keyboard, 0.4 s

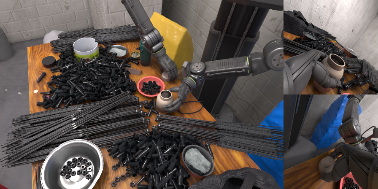R 132 684 702, 0 100 0, 82 0 -57, 48, tips 13 8 105, 18 68 106, 4 69 106, -11 64 102, -23 66 92. L 95 653 519, -93 35 -12, -13 0 99, 59, tips 13 -5 104, 18 -75 105, 4 -77 105, -10 -77 102, -22 -75 92. Camera 703, 1 76 64, 100 -1 0

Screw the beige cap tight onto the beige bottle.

R> a3 r25 s1 q1 x16 thumb 2 11 -7 index 0 -10 -4 middle 0 -9 -3 ring 1 -7 -1 little 0 -3 0 L> x15
